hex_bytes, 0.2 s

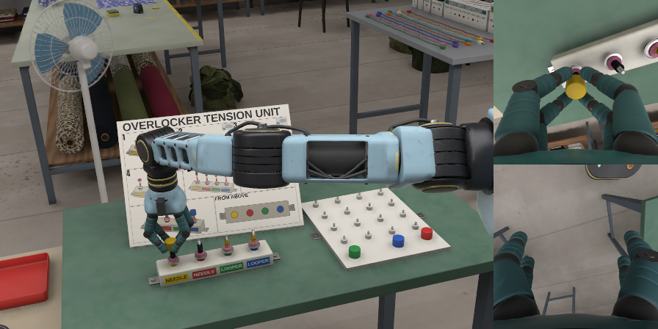R 828 490 1141, 0 100 0, -100 0 3, 112, tips 19 -66 131, 19 66 131, -19 66 131, -19 -66 131. L -197 680 1086, 1 100 0, 100 -1 -7, 8, tips 19 13 131, 19 -11 131, -19 -11 131, -19 11 131. Base. Camera 770, -2 42 91, 100 5 0

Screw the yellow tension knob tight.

8008008008008008000008008008008008008008008008008008008008018037F67E87F4273E34800800800800800800800800800800800800800800800
